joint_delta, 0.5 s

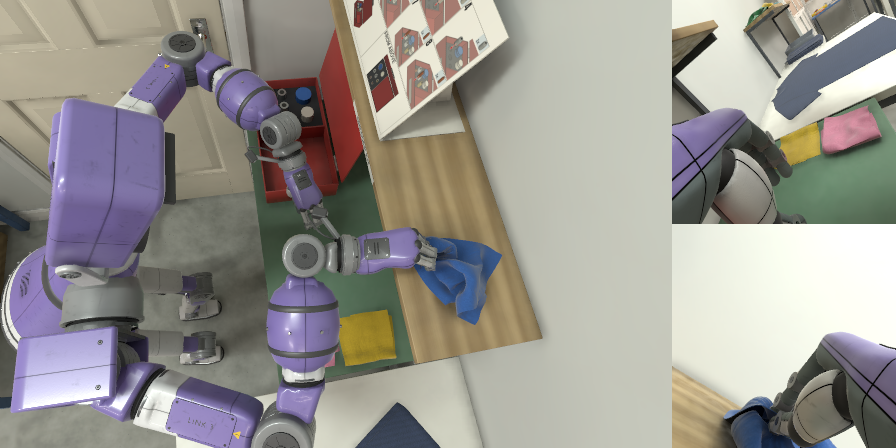R joints 116 32 -68 114 9 -91 71, 623 -75 447, 78 -8 -62, 62 -7 78, 0, tips 15 42 124, 21 50 125, 3 46 125, -12 47 122. L joints 95 69 -73 122 102 -43 -25, 439 117 182, 9 -24 -97, -34 90 -26, 37, tips 15 -21 124, 21 -72 125, 4 -73 125, -13 -73 121. Torso joints 420. Base. Camera 364 -247 1113, 15 34 -93, 98 -15 11

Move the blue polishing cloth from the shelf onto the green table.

R532499566549602453467500t505538477i497475487m502489493r500500500 Lt500500500i500500500m500500500r500500500 B500500500
